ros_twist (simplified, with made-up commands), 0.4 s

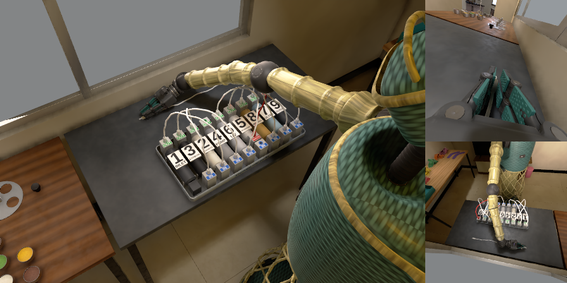R 1002 -166 30, 30 88 -38, 95 -32 0, 12. Base. Camera 138 497 1295, 34 -47 -82, -80 -61 2

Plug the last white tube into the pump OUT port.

twist: {linear: {x: -0.003, y: -0.002, z: 0.037}, angular: {x: 0.00, y: 0.00, z: 0.02}}
gripper: {position: 0.000}
cmd_vel: {linear: {x: 0.000, y: 0.000}, angular: {z: 0.000}}
